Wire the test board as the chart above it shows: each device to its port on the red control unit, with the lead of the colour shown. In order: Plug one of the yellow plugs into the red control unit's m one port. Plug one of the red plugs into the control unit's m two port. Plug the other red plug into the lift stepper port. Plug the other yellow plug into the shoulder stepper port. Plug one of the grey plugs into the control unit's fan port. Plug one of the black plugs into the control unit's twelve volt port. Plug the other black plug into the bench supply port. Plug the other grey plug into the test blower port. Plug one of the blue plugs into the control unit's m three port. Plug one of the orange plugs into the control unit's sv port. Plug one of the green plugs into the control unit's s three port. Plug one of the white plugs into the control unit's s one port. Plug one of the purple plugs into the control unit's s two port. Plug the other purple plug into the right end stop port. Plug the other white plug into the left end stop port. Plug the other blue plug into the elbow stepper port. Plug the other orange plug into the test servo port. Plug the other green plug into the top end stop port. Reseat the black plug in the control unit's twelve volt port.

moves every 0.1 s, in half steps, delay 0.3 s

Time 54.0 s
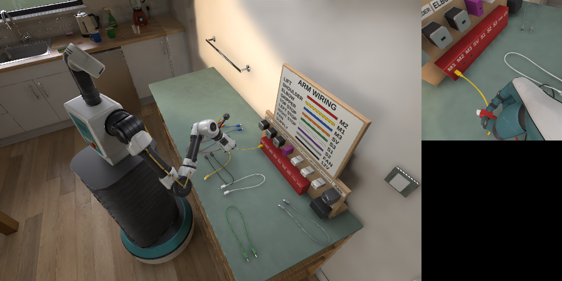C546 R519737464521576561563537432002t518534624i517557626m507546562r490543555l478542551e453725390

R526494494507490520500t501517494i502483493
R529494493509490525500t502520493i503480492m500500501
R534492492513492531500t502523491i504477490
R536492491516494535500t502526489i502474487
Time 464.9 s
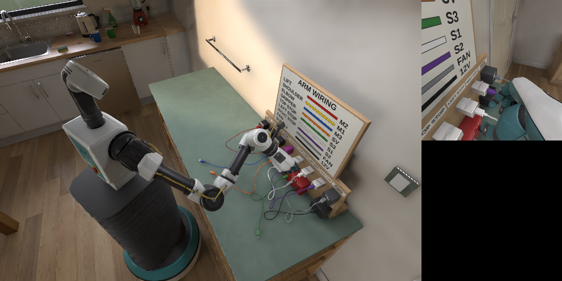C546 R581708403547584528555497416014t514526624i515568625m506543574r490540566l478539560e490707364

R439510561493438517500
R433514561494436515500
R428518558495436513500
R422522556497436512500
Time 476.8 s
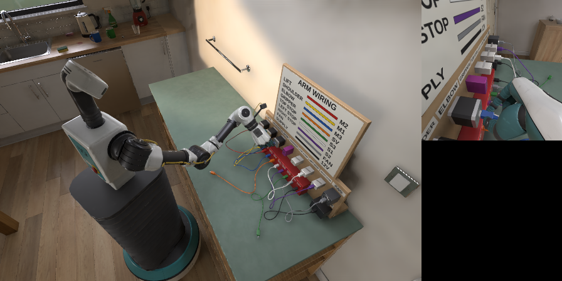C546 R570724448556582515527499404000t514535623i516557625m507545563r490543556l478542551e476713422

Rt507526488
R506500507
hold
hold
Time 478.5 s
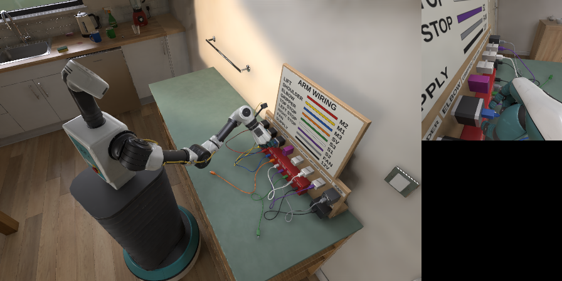C546 R571724449556582515527499404013t515527624i515568625m507543571r490541563l479540557e476713423

R488482497m499500502
R483474495r500499501
R473460493500498500500
R463448489500494500500
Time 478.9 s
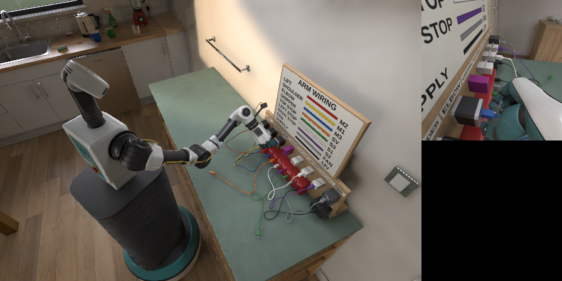C546 R570723449556582514527499404015t515526624i515568625m507543573r490541565l479539559e476713423

R453446489500486500500
R443452491500474500500
R438466498500460500500
R436480501500450500500
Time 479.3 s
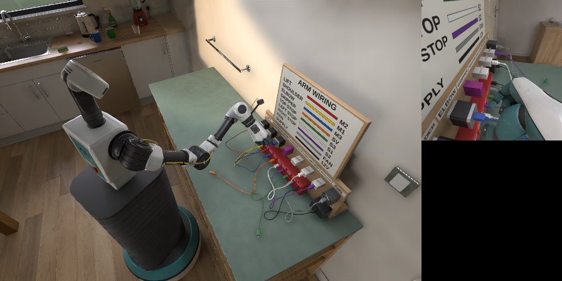C546 R562713447555582519534499406015t515526624i515568625m506543574r490540566l479539559e474715421

R438492504500444500500
R439498505500440500500
R439502505500440500500
R439504507500440500500
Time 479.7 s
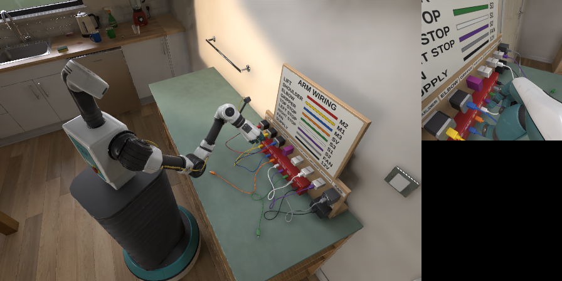C546 R551710448546582535561499421015t515526624i515568625m506543574r490540566l479539559e467725414

R440506509500440500500
R440510509500440500500
R440512509502440501500
R440514509501440503500
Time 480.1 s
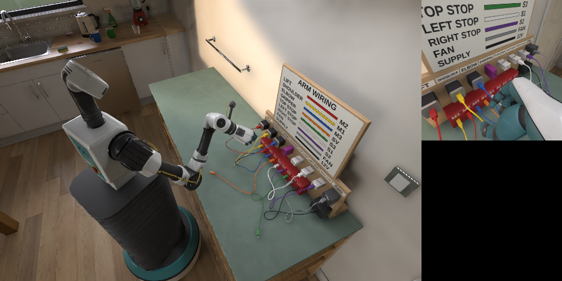C546 R536712451525582552591499458015t515526624i515568625m506543574r490540566l479539559e463732401

R441516510501440503500
R441520510500440500500
R439522511502440501500
R438524513501440503500
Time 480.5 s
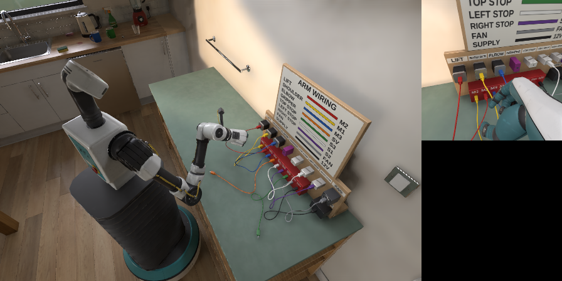C546 R524715453501582558600499500015t515526624i515568625m506543574r490540566l479539559e465733380

R440526514501440503500
R441530516501440503500
R443532517501442503500
R445534518501442503500
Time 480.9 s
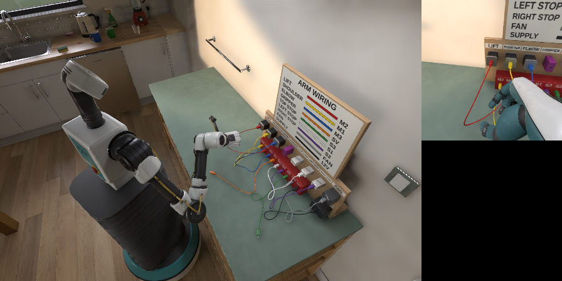C546 R512720455479582554593499537015t515526624i515568625m506543574r490540566l479539559e471723356

R443538517500440500500
R443540517500440500500
R445544516502444501500
R450544516501448503500
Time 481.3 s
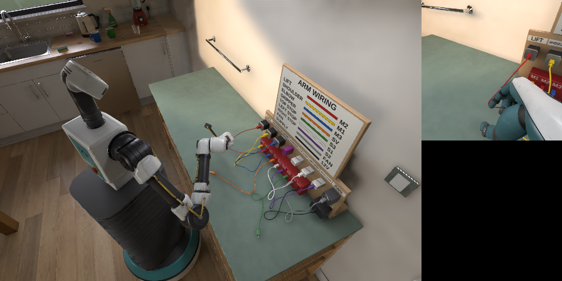C546 R497729458456582538565500576015t515526624i515568625m506543574r490540566l479539559e473719351

R460536513499458502500
R469526511500470500500
R481514505500484500500
hold
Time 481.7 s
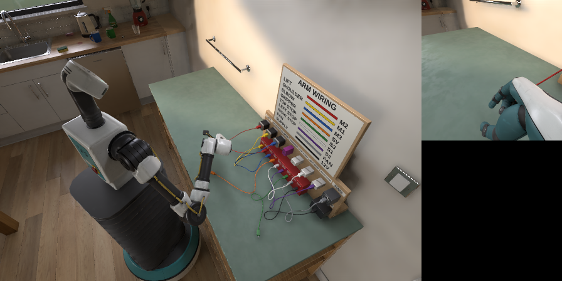C546 R488737460446581523538500592015t515526624i515568625m506543574r490540566l479539559e469726360

R497498501500498500500
hold
hold
hold
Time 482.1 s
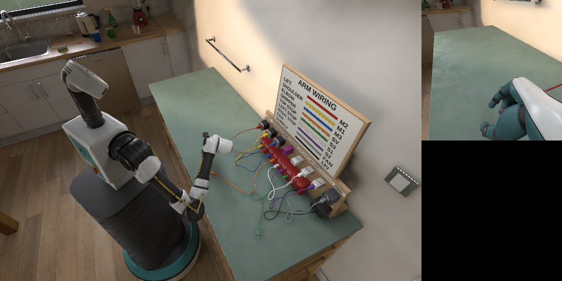C546 R486739461444581519531500595015t515526624i515568625m506543574r490540566l479539559e468728363

hold
hold
R497498501
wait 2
B499498495
B497493482
B495486464
B492481450
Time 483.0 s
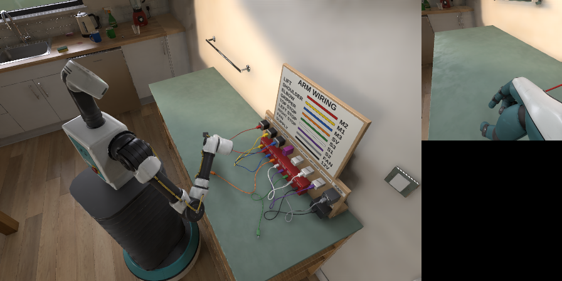C546 R486739460444581519532500595015t515526624i515568625m506543574r490540566l479539559e468728363

B491478444
B491479446
B493483456
R494496508 B496490473
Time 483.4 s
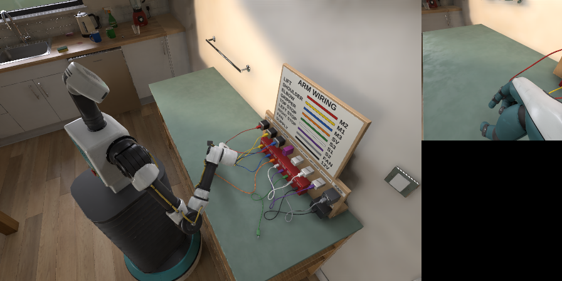C546 R496739439447581526544500590015t515526624i515568625m506543574r490540566l479539559e465728344

hold
hold
R500500504498500499500
R503500499
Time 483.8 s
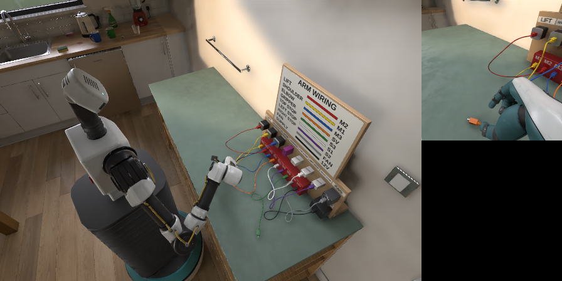C546 R501739424450581531552499585015t515526624i515568625m506543574r490540566l479539559e461729335

hold
hold
hold
hold
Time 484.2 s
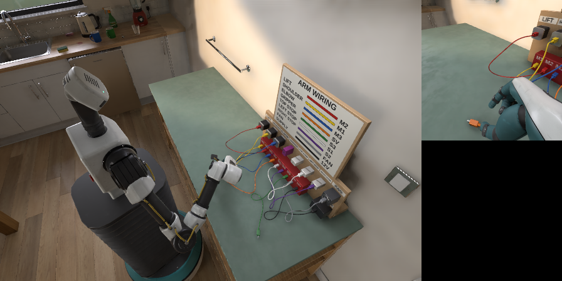C546 R501739425450581531552500585015t515526624i515568625m506543574r490540566l479539559e461728334

R492508508
R486524512
R477546519
R471560527
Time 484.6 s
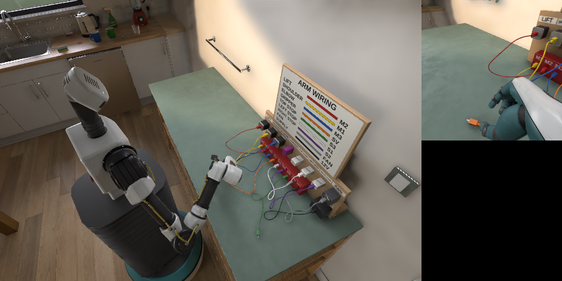C546 R501740425450581531552500586015t515526624i515568625m506543574r490540566l479539559e461729335

R468564530500498500500
R470562524
R480552517
R486542512
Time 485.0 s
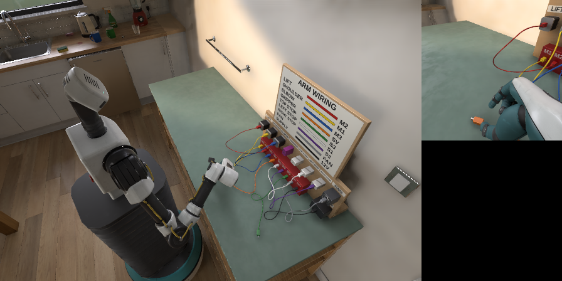C546 R496751430449581530551500586015t515526624i515568625m506543574r490540566l479539559e450737345

R491528505
R495516502
R497506501
hold
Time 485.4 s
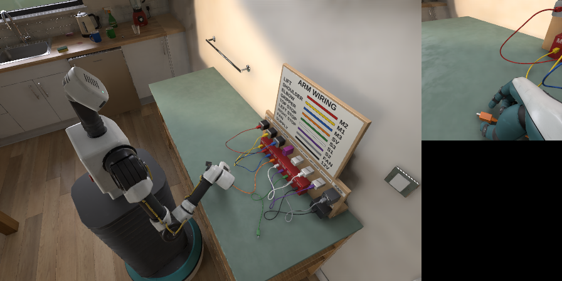C546 R493761433449581530551500586015t515526624i515568625m506543574r490540566l479539559e443740350

Ri500499500
Rt500507499i501493499m500501499r500500499l500500499
Rt500513497i501486497m501500497r500500497l500500497
Rt501522494i503479493
Rt502526491i504476490m500500497r500500497l501500497
R497498501498500499500t502519493i503482492m500500497r500500497l501501497
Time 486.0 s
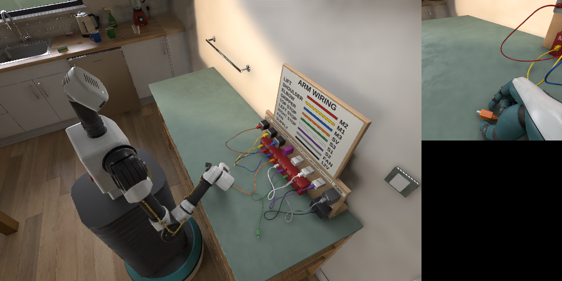C546 R493762433449581530551500586011t516528624i516565625m506543573r490540565l479539559e443740350

Rt501511497i501489497m500500497
Rt500505498i501493498m500500497r500500497l500501498
Rm500500497r500500497l500500498
Rt501509497i502490496m500500497l500500498
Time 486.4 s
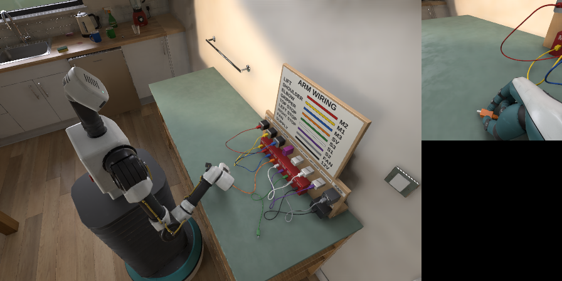C546 R493762433450581530551500586000t516536622i516558623m507543569r490540561l479540555e442740351

Rt501507498i501493498m500500497r500501498l500501498
Rt501509498i501491498
Rm500501498r500501499l500501499
Rt501511497i502489496r499501499l500501499
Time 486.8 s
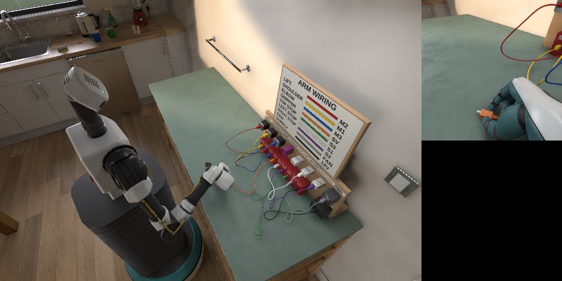C546 R493762433450581530551500586001t516535623i516559624m507543564r490541558l479541552e443740351

Rt501514495i502486494m500501499
Rt502517494i503483493r499501499
R499498502t501514495i502486495m500501499r500501499
R500492500t501512496i502489496
R500484500t501510497i502490497r500501499
R499464502t501509497i501491497r500501499
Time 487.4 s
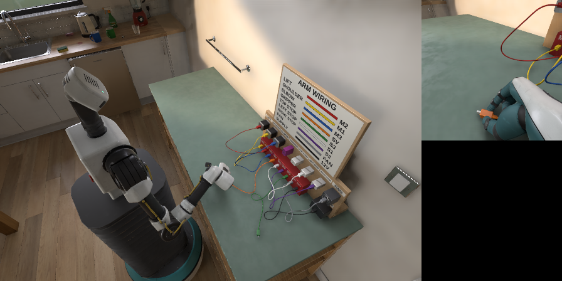C546 R493762433449581530551501586001t516535623i516558624m507545562r490542556l478542551e443740351

R502442501501504503500
R513420499500510511500t501511497i501489496
R527408498500518520500
R543406496500528530500
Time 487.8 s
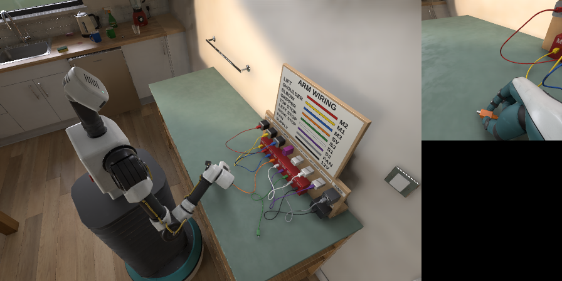C546 R493755433449581530552501585001t515535623i516559624m507545562r490543556l478542551e445739349

R552412494499534539500
R560420493499540543500
R560430493501542544500
R560438493500544546500
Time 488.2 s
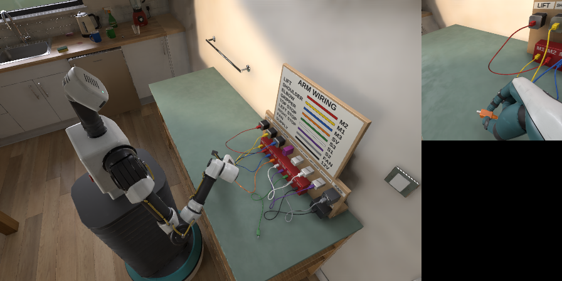C546 R501737432441570540565512575001t515536623i516559624m507545562r490543556l478542551e460732342

R560444493500542546500
R560450493500542546500
R558456492500542546500
R558462492498544545500
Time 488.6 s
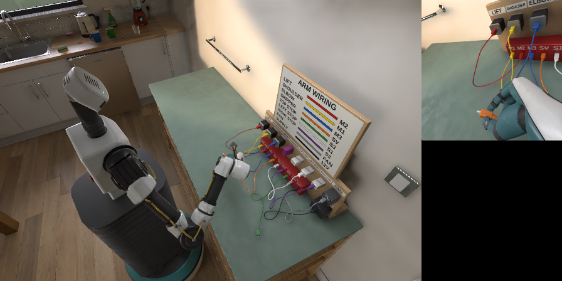C546 R514723430437550559577535553001t515536623i516559624m507545562r490543556l478542551e471722335

R558468492498544545500
R555472493499542543500
R555476493501542544500
R555482493500544546500
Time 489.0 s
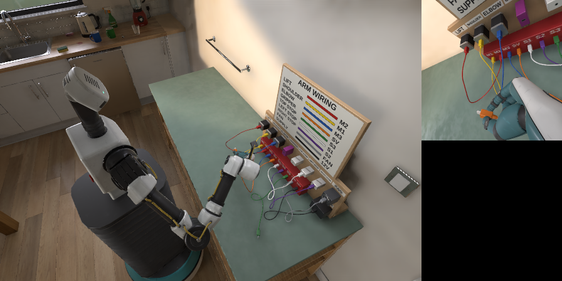C546 R526715429445530578574560530001t515536623i516559624m507545562r490543556l478542551e477716332

R554488495498544545500
R552494494498542545500
R552498494499542543500t502512496i502487496m500500501
R552504494498544545500t502511496i502489496
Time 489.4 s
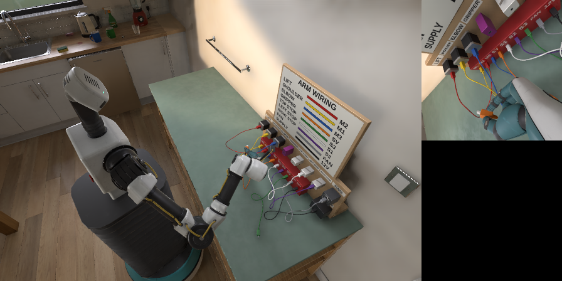C546 R539711427464514592557581510001t515536623i516559624m507545562r490543556l478542551e480714334

R552508496500544546500t502512496i502487496
R552516496500542546500t501511497i502489496
R554522497499542543500
R555532499498540540500
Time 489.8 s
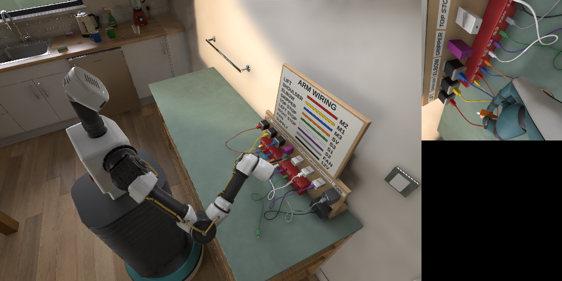C546 R551712426490507599529596497001t516536623i516558625m507545563r490543556l478542551e482714339

R553538503500536537500t501512495i502487495
R551538508500526526500
R545532512499516517500
R532518511t502515495i503485494
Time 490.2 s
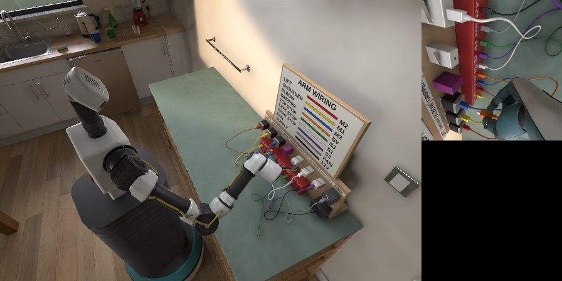C546 R564719425516507598498600493001t515536624i516558625m507545563r490543556l478542551e485714348

R518508508t502518493i503482492
Rt503517494i503484493
R499496502t502511497i502490496m500500499
hold
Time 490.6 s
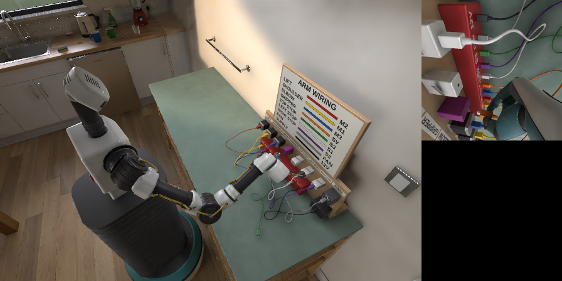C546 R572725427522508597490599494001t515536623i516558624m507545563r490543556l478542551e488713357

hold
Ri501489496
hold
hold
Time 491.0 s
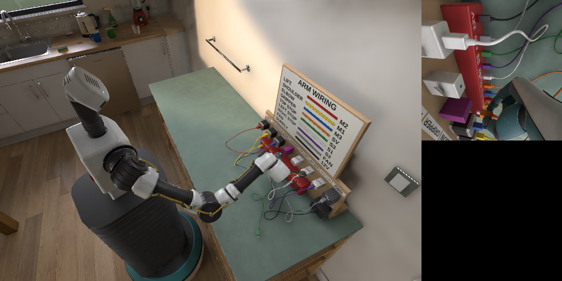C546 R573725427523509597490599494001t516536623i516559624m507545562r490543556l478542551e488713357

R496494498
hold
hold
R496496498
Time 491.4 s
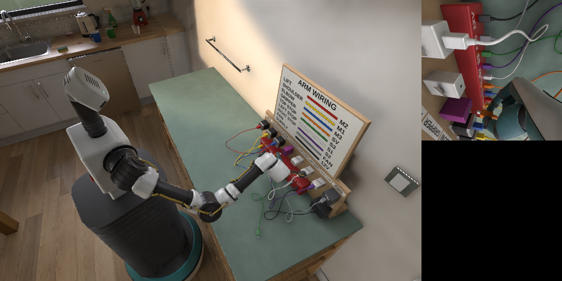C546 R573724427523509597490599494001t516536623i516559624m507545562r490543556l478542551e488713357

hold
hold
R503496503
R510498508500502500500
R513498510
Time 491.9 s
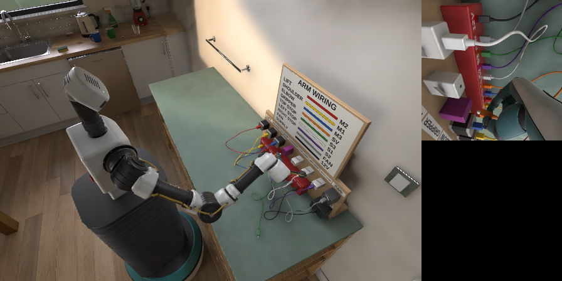C546 R573724427523509597490599494001t516536624i516559624m507545562r490543556l478542551e488713357

R513498510
R510496507
R507496505
R505494504
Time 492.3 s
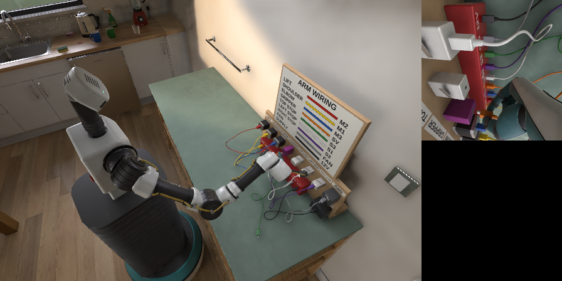C546 R576725429523508597490599494001t516536624i516559624m507545562r490543556l478542551e489711361

R503496503
hold
R499496502t502514495i502486495m500500501
Rt503517494i503483494
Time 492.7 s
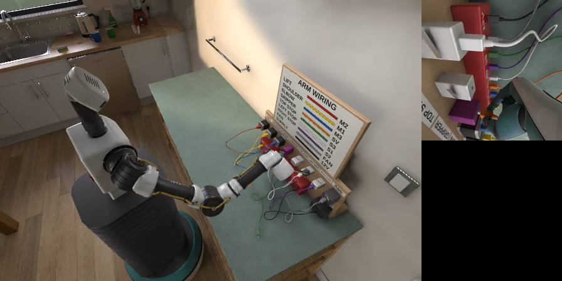C546 R577725429523509597490599494001t515536623i516559624m507545562r490543556l478542551e490710363

Rt503520492i503480492
Rt504522491i504477490
Rt504525489i505475488
Rt505526488i506474487
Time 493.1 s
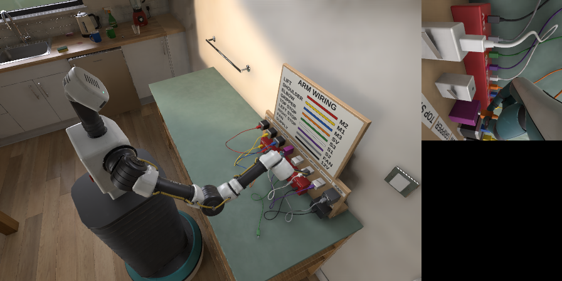C546 R577725429523509597490599494001t515536623i516559625m507545563r490543556l478542551e490710363

Ri504473487
R500494504
R504492506
R508490508
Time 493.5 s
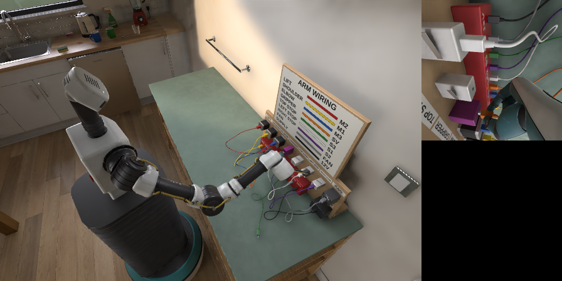C546 R577725429523509597490599494000t515537623i516559625m507545563r490543556l478542551e490710363

R509490510
R510490513
R511490511
R509488510
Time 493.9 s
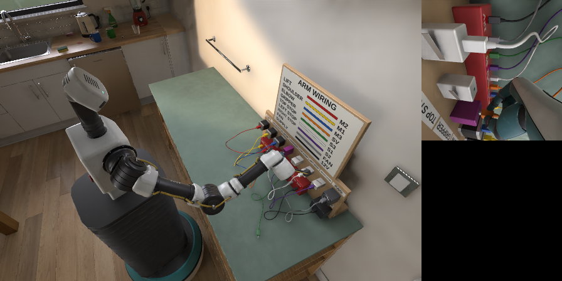C546 R578724429523509597489599493000t514538623i516559625m507545563r490543556l478542551e491709364

R507488509t506524489i505473487
hold
hold
R501488507t506519492i504476490
